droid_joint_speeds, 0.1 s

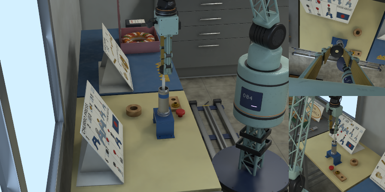R joints 17 20 107 1 52 -156, 671 -185 1188, 1 2 -100, -67 -74 -2, 56. Torso joints 152. Base. Camera 2008 784 1993, -67 -55 -50, -63 78 -2

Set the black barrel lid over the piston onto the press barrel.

[0.12, 0.04, 0.01, 0.04, 0.00, -0.25, 0.74, 0.000, 0.000, 0.000, 0.00]
